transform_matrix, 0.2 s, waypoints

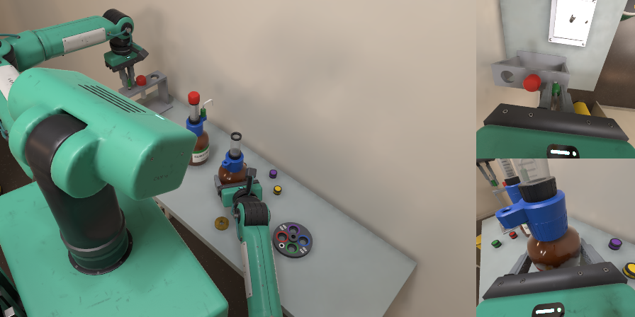R 505 298 863, 35 87 -34, 93 -37 0, 89. L 403 761 963, 1 1 -100, -99 -15 -1, 15. Base. Camera 16 -303 1768, 44 53 -73, 80 -59 6
right matrix: 0.129 0.928 0.349 0.505 0.316 -0.372 0.873 0.298 0.940 -0.002 -0.341 0.863; gripper: 0.089
left matrix: 0.146 -0.989 0.012 0.403 -0.989 -0.146 0.011 0.761 -0.009 -0.013 -1.000 0.963; gripper: 0.015
base: 0.000 0.000 0.000

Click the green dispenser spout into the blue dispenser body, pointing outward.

right matrix: 0.128 0.928 0.350 0.505 0.317 -0.373 0.872 0.299 0.940 -0.001 -0.342 0.863; gripper: 0.079
left matrix: 0.193 -0.981 0.010 0.404 -0.981 -0.193 0.010 0.746 -0.008 -0.012 -1.000 0.981; gripper: 0.000
